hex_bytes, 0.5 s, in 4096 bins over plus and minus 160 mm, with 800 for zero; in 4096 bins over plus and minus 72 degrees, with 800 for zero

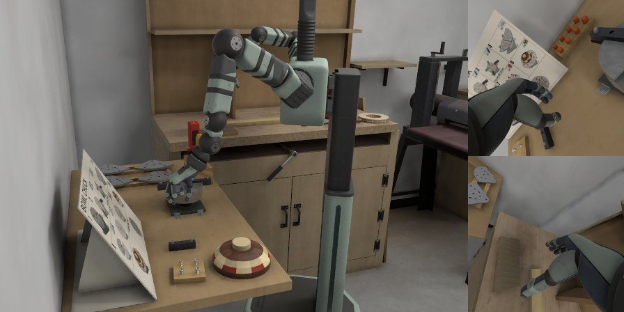R -27 328 2041, 0 100 2, -93 -1 36, 81, tips 13 -10 103, 18 89 104, 3 90 105, -11 90 102. L -163 550 1225, 2 100 -1, 96 -1 29, 28, tips 13 -19 104, 20 -60 105, 6 -60 106, -8 -34 56. Base. Camera 654, 0 32 95, 100 -1 0

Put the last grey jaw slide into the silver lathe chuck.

80080080080080080000080080080080080080080080080080080080058E7AC8E37FB8003D6A79800800800800800800800800800800800800800800800
